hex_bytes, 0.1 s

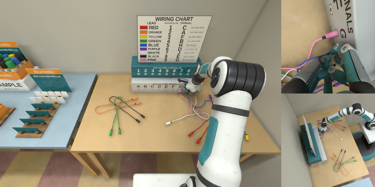R 350 672 677, 0 96 28, 95 -9 29, 22, tips 0 24 108, 25 -9 146, 15 22 147, 4 -7 127, 22 9 81. Base. Head 0 45. Camera 1557, 0 71 71, 100 0 0

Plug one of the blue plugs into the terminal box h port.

7C07E37F77F5822800CC7800800800800800800800800800800800800800800800800800800800800
